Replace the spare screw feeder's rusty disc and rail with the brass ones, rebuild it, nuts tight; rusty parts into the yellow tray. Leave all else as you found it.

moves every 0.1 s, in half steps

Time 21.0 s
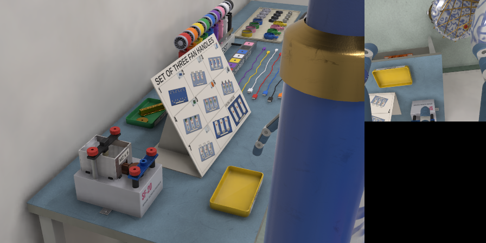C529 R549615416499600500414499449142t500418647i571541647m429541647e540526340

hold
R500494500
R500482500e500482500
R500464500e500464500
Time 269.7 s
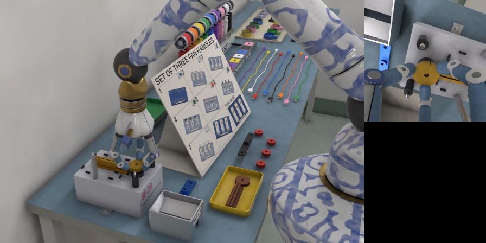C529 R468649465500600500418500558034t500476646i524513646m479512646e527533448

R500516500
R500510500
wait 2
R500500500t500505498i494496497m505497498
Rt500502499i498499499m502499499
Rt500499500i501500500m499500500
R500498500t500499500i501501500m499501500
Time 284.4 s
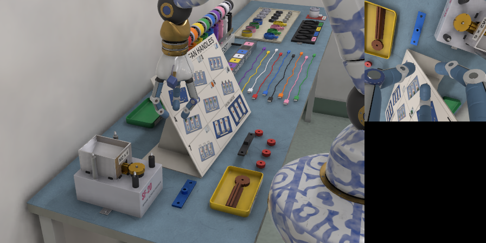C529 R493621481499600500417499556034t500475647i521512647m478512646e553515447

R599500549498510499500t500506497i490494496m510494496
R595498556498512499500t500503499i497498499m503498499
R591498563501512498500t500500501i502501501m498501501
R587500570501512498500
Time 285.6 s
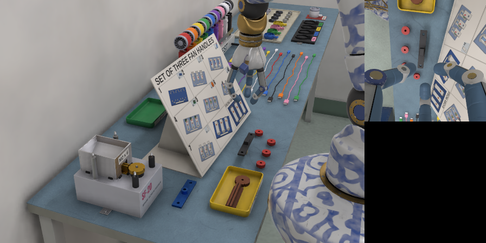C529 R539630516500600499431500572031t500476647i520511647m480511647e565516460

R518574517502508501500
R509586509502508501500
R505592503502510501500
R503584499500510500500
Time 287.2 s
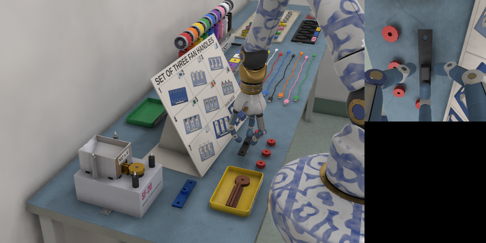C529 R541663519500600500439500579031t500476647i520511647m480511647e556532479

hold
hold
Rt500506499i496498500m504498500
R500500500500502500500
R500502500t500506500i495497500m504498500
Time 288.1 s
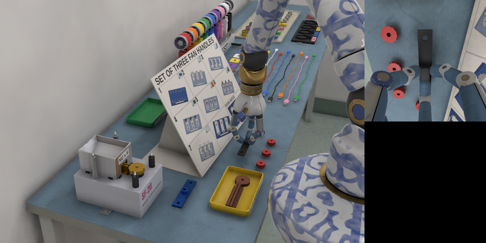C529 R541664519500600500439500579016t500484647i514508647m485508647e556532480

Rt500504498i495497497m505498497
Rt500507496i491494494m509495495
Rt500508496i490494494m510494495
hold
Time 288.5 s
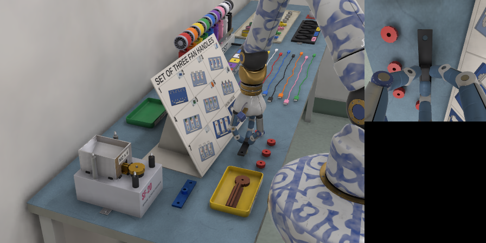C529 R541664519500600500439500579014t500485646i513508646m487507646e556532480

hold
R500480500
R500458500i491494495m508496496
R500428500
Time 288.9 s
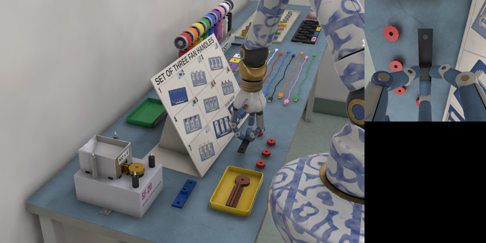C529 R541660519500600500439500579013t500485646i513508646m488507646e557529477

R500408500
R498394499
R496392498
R490400493
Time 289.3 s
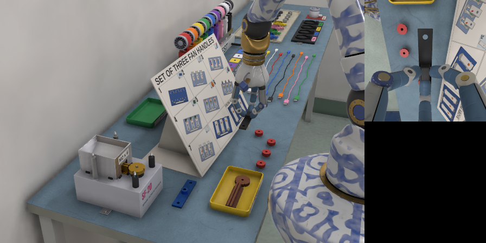C529 R541639518499600500439500579013t500485646i513508646m488507646e562519465

R483412486
R472428476
R462442468
R450456457i492493495m507496496
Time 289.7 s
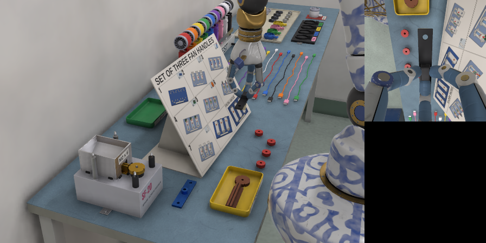C529 R536624513500600500439500579013t500485646i513508646m488507646e566513455

R441468450
R428482439
R419492431500500500500
R413498426
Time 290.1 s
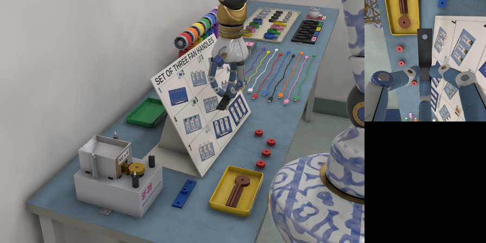C529 R522619501500600500439500579013t500485646i513507646m488507646e564512449

R410500427
R404500433
R401500440
R395500446
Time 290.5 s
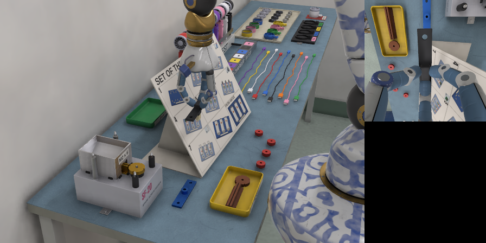C529 R502619487501600500439500579013t500485646i513507646m488507646e557513446

R392500456
R387500464
R385500472
R385502477501500503500
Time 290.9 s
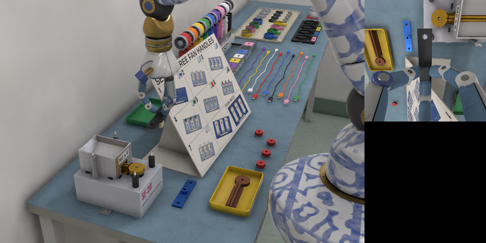C529 R479619479501600500439501579013t500485646i513507646m488507646e543520447

R386504480
R391510482
R399518484
R418532488
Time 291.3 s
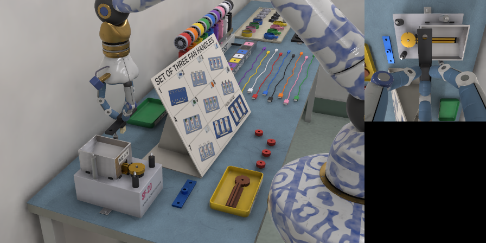C529 R459620475501600500439501579013t500485646i513507646m488507646e528532448

R438544492t500508496i492492495m506496497
R463550496
R484548500
R497532501
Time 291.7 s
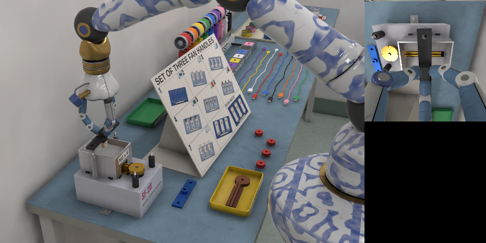C529 R447630473500600500439500579013t500485646i513507646m488507646e520542449

hold
hold
hold
hold
R501502503500502500500
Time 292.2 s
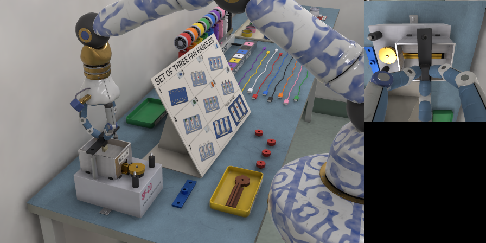C529 R447632473500600500439500579013t500485646i513507646m488507646e520542449

R501506503500504500500
R501512503
R500516500
R500518500m505496497
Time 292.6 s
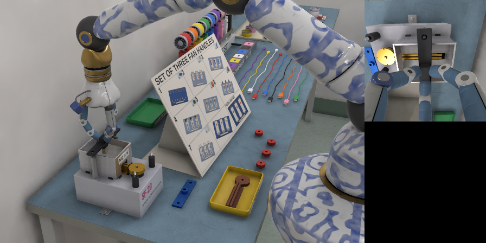C529 R447634473500600500441500580013t500485646i513507646m488507646e519543449

R500516500
R500510500
hold
hold
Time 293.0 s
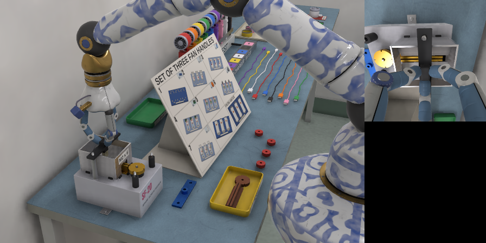C529 R447637473500600500441500580013t500485646i513507646m487507646e519544449

hold
Rt500504498i496496498m502498499
Rt500501500i499500500m501500500
Rt500499500i501500500m499501500
Rt500498500i502501500m499501500
Rt500498500m498501500
R500498500t500497500i503501500m497501500
R500486500t500497500i503501500m497501500
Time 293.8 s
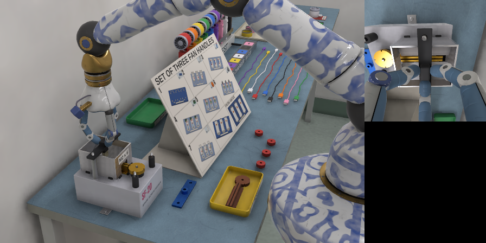C529 R447637473500600500441500580019t500482647i515509647m485508646e519544449

R504472500m498501500
R519470499500496500500t500498500i502501500m498502500
R539476498500490500500i501501500
R566482495500486500500
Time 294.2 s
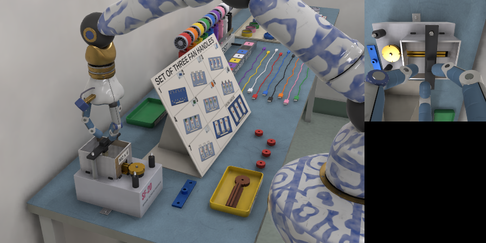C529 R451631473499600500438500578025t500480647i518510647m483510646e522538449

R591486492501482498500
R602492491501478498500
R604496492498478499500
R592502493498480499500
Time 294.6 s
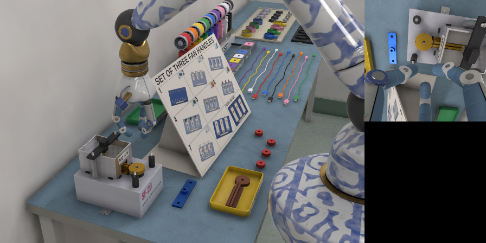C529 R471630471499600500427499569025t500479647i518510647m482510646e536525447

R579506493499484497500
R566512492499486497500
R559518495499488497500
R552526496498488499500
